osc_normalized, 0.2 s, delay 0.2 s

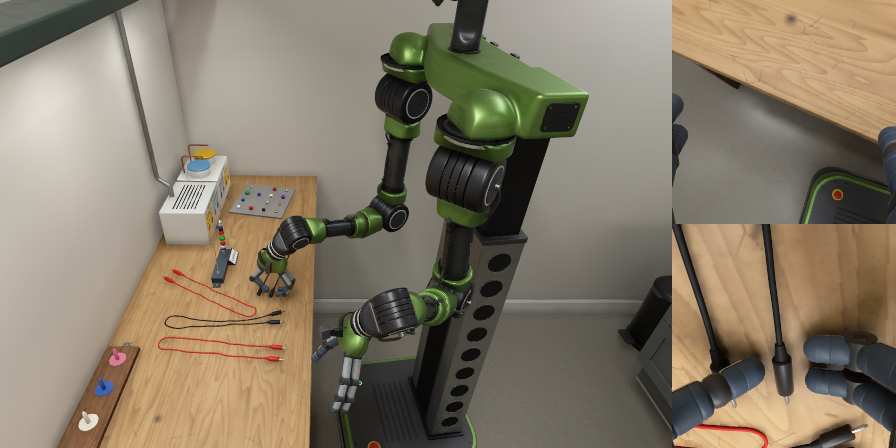R 470 -71 0, 4 11 -99, -94 33 0, 23, tips 0 -20 128, 12 20 130, -12 20 131. L 361 361 153, 47 25 -85, 22 -96 -16, 126, tips 0 75 145, 12 -74 147, -12 -74 147. Base. Camera 453 928 961, -14 -80 -58, -99 15 3

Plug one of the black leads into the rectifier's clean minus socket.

[0.000, 0.000, 0.000, 0.000, 0.000, 0.000, 0.77, 0.000, 0.015, 0.000, 0.000, -0.014, 0.000, 0.000, -0.016, 0.000, 0.000, 0.000, 0.000, 0.000, 0.000, 0.000, -1.00, 0.000, 0.000, 0.000, 0.000, 0.000, 0.000, 0.000, 0.000, 0.000, 0.000, 0.000, 0.000]
